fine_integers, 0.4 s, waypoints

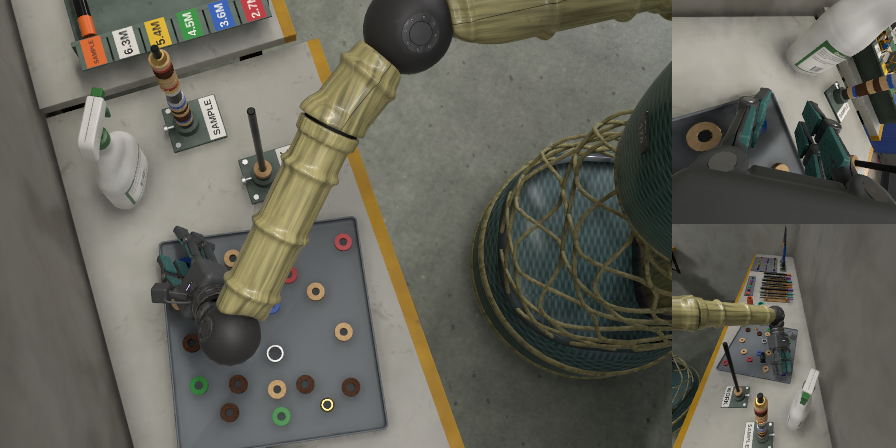R 878 193 56, 46 -61 -64, -45 -79 42, 44. Camera 642 452 1371, -1 -24 -97, -100 -8 2
87820,19290,5611,23856,-4076,8223,4373

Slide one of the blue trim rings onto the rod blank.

88090,19519,6126,24794,-5225,9220,4373
